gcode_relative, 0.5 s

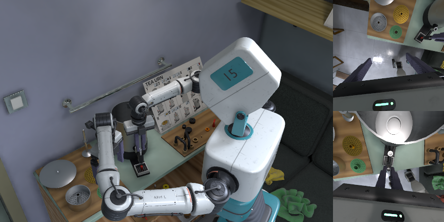R 513 -19 168, 0 0 -100, -62 -79 0, 15. L 478 240 291, 0 0 -100, 0 -100 0, 128. Base. Camera -160 923 1384, 37 -66 -65, -86 -51 1

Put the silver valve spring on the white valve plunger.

T1 G91 G1 X0.1 Y-0.1 Z-6.1 A0.0 B0.0 C0.0 S6.6
